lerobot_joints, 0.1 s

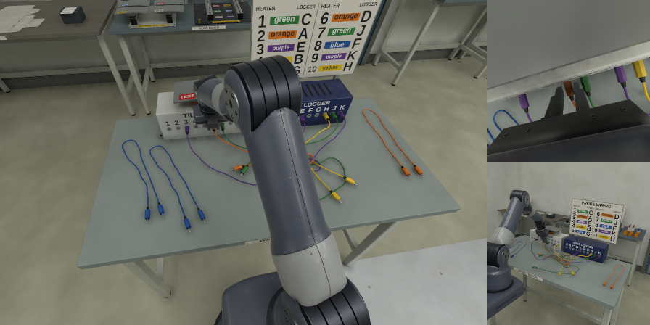R joints -16 50 65 -9 43 21, 677 163 65, 39 -1 -92, 0 -100 1, 21. Torso joints 447. Base. Head -9 50. Camera 17 161 648, 63 -11 -77, -15 -99 1
{"j1.pos": -15.9, "j2.pos": 49.7, "j3.pos": 65.3, "j4.pos": -8.6, "j5.pos": 43.1, "j6.pos": 21.1, "grip.pos": 20, "t1.pos": 446.9, "forward.pos": 0.0, "left.pos": 0.0, "turn_left.pos": 0.0, "pan.pos": -8.7, "tilt.pos": 50.4}

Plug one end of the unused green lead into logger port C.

{"j1.pos": -15.8, "j2.pos": 47.9, "j3.pos": 66.3, "j4.pos": -8.7, "j5.pos": 42.7, "j6.pos": 21.1, "grip.pos": 20, "t1.pos": 447.0, "forward.pos": 0.0, "left.pos": 0.0, "turn_left.pos": 0.0, "pan.pos": -8.7, "tilt.pos": 50.3}
